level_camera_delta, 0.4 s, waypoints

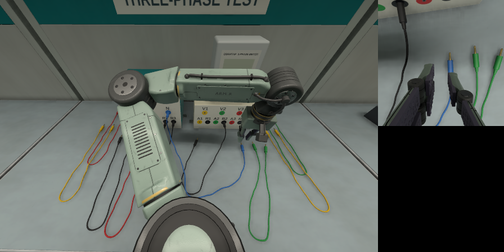R 221 389 321, 3 98 21, 99 1 -16, 19. Base. Head 0 46. Camera 488, 0 72 70, 100 0 0

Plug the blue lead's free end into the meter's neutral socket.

R519503494500501499500 B500500500
